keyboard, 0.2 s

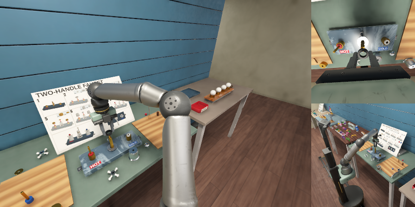R -248 439 488, 5 100 -6, 77 0 63, 34. Base. Camera 594, 0 49 87, 100 0 0

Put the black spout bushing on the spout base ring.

> f9 x3
